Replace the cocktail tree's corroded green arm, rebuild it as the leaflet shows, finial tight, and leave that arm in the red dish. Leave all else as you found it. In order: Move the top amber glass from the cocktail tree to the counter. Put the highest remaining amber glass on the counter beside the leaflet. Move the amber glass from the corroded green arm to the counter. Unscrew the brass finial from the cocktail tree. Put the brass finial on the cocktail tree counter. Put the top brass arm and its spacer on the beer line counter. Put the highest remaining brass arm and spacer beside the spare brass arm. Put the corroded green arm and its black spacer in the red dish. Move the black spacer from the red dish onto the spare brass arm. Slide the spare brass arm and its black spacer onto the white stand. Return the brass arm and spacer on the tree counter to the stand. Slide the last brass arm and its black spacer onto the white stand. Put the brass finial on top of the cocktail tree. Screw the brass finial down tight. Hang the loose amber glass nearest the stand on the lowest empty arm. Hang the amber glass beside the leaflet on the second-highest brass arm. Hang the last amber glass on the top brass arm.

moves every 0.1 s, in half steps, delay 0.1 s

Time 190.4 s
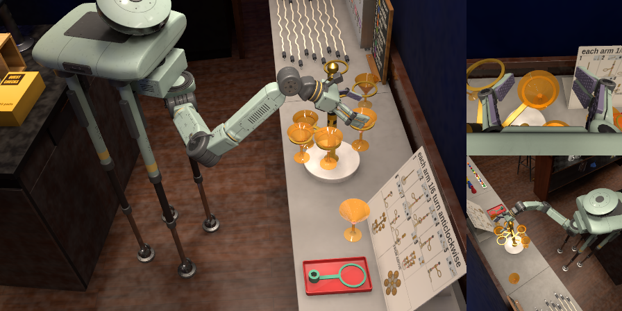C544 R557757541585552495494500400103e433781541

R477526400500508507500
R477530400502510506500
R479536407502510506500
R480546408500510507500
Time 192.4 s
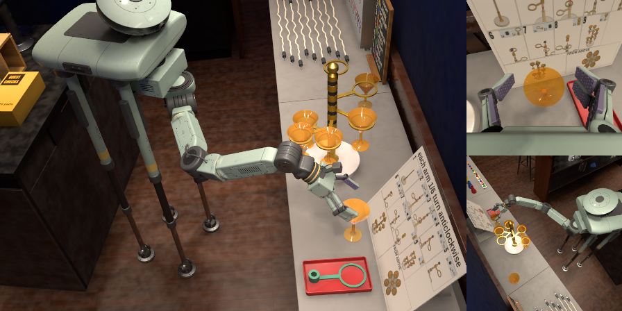C544 R545799487574564480474500403103e427797538

R509548499e501534502
R506536498
R503520500
hold
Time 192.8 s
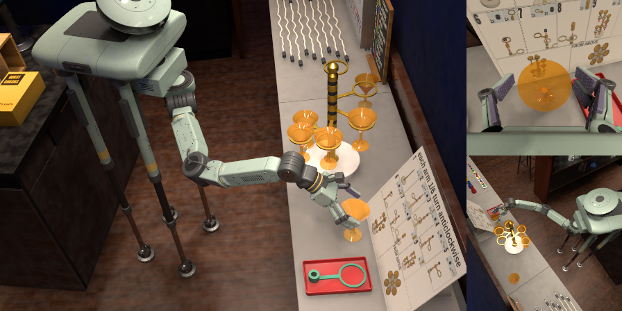C544 R547807487574564480474500403103e427802538

hold
R500500500500502500482
hold
hold
hold
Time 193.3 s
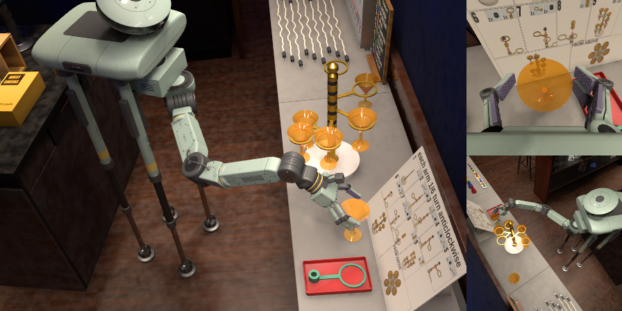C544 R547807487574564480474500404090e427802538

hold
hold
R500498500
R500490500
R500478500
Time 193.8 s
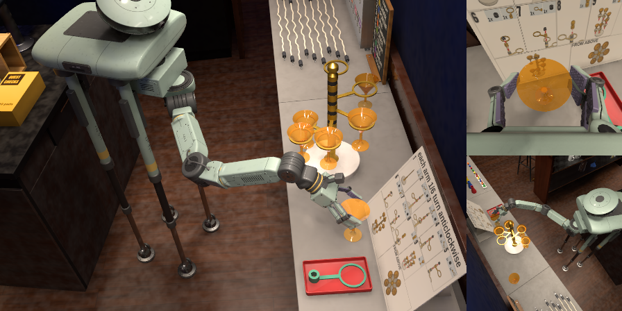C544 R547806487574564480474500404088e427801538

R500468500
R500466500
R500470500
R500476500
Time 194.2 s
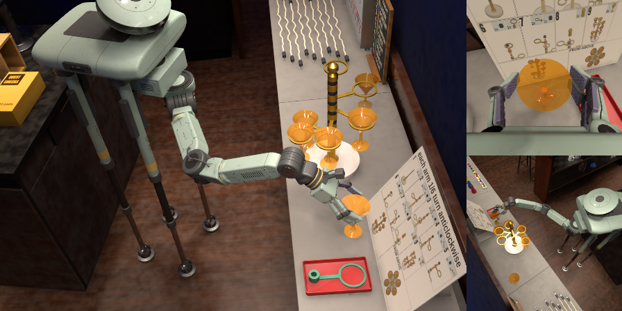C544 R547801487574564480474500404088e428797538

hold
hold
R500500500
hold
